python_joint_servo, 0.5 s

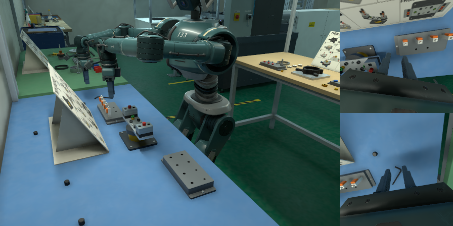R joints 87 62 -90 92 -91 87 -150, 481 -359 107, 0 1 -100, 1 -100 -1, 30. L joints 100 14 -99 94 99 -83 59, 427 -8 146, 0 0 -100, -35 -94 0, 30. Torso joints 423. Base. Camera 660 1094 556, -38 -82 -42, -91 42 1
right.servo_j([1.518, 1.087, -1.573, 1.614, -1.592, 1.516, -2.626])
right.gripper.move(0.030)
left.servo_j([1.740, 0.236, -1.720, 1.643, 1.727, -1.450, 1.024])
left.gripper.move(0.030)
torso.move(0.423)
base.move(0.000, 0.000, 0.000)

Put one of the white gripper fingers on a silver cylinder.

left.servo_j([1.670, -0.039, -1.740, 1.331, 1.700, -1.421, 1.361])
